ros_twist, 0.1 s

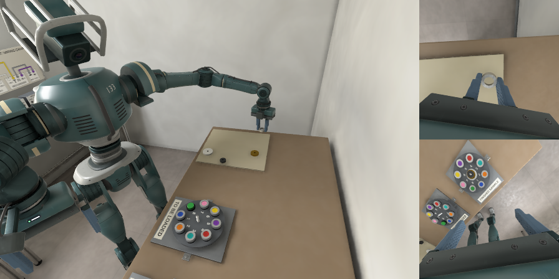R 477 -271 1165, 0 0 -100, -18 -98 0, 110. L 395 641 929, 0 0 -100, 99 12 0, 32. Base. Camera 866 -233 1542, -58 59 -56, 75 66 -9

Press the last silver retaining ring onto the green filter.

right_twist: {linear: {x: 0.000, y: 0.000, z: 0.000}, angular: {x: 0.00, y: 0.00, z: 0.00}}
right_gripper: {position: 0.110}
left_twist: {linear: {x: 0.014, y: -0.221, z: 0.055}, angular: {x: 0.00, y: 0.00, z: 0.00}}
left_gripper: {position: 0.022}
cmd_vel: {linear: {x: 0.000, y: 0.000}, angular: {z: 0.00}}
